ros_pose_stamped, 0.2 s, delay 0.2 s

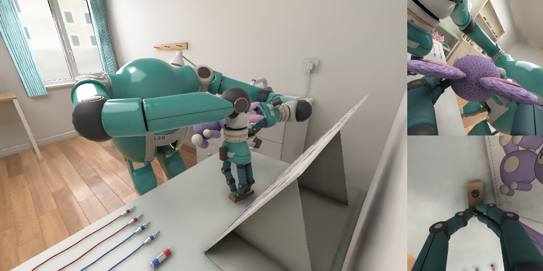R 562 -24 30, 7 -2 -100, 99 -10 7, 5, tips 0 -11 146, 12 10 147, -12 12 147. L 442 85 176, -45 -89 0, -71 35 61, 81, tips 0 49 146, 12 -49 147, -12 -48 146. Base. Camera 855 -341 380, -74 54 -40, 61 79 -5
right_pose: {position: {x: 0.5617, y: -0.0242, z: 0.0302}, orientation: {x: 0.741, y: 0.671, z: 0.017, w: 0.031}}
right_gripper: {position: 0.0048}
right_thumb: {thumb_x: 0.0000, thumb_y: -0.0114, thumb_z: 0.1458}
right_index: {index_x: 0.0115, index_y: 0.0095, index_z: 0.1469}
right_middle: {middle_x: -0.0115, middle_y: 0.0115, middle_z: 0.1473}
left_pose: {position: {x: 0.4421, y: 0.0851, z: 0.1756}, orientation: {x: 0.547, y: -0.450, z: 0.156, w: 0.689}}
left_gripper: {position: 0.0808}
left_thumb: {thumb_x: 0.0000, thumb_y: 0.0495, thumb_z: 0.1456}
left_index: {index_x: 0.0115, index_y: -0.0487, index_z: 0.1468}
left_middle: {middle_x: -0.0115, middle_y: -0.0482, middle_z: 0.1465}
base: {forward: 0.0000, left: 0.0000, turn_left: 0.000}

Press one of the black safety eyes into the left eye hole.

right_pose: {position: {x: 0.5618, y: -0.0243, z: 0.0458}, orientation: {x: 0.741, y: 0.671, z: 0.017, w: 0.031}}
right_gripper: {position: 0.0000}
right_thumb: {thumb_x: 0.0000, thumb_y: -0.0066, thumb_z: 0.1441}
right_index: {index_x: 0.0115, index_y: 0.0080, index_z: 0.1462}
right_middle: {middle_x: -0.0115, middle_y: 0.0068, middle_z: 0.1455}
left_pose: {position: {x: 0.4420, y: 0.0851, z: 0.1759}, orientation: {x: 0.546, y: -0.449, z: 0.156, w: 0.690}}
left_gripper: {position: 0.0659}
left_thumb: {thumb_x: 0.0000, thumb_y: 0.0223, thumb_z: 0.1419}
left_index: {index_x: 0.0115, index_y: -0.0260, index_z: 0.1448}
left_middle: {middle_x: -0.0115, middle_y: -0.0264, middle_z: 0.1445}
